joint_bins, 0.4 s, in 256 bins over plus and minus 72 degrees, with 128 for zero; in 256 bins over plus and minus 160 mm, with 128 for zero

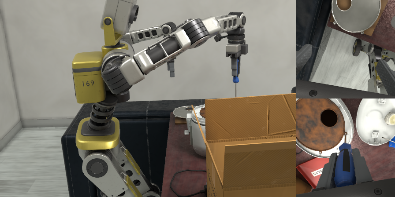R joints 116 -3 -114 54 -54 88 83, 514 18 323, -1 -2 -100, 54 84 -2, 24. L joints 132 98 -120 128 93 -103 31, 287 390 241, 0 0 -100, 0 -100 0, 110. Torso joints 396. Base. Camera 97 -1621 817, 3 94 -33, 100 -6 -7

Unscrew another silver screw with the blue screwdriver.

125 131 138 133 116 130 51 0 128 128 128 128 128 128 128 255 128 128 128 128
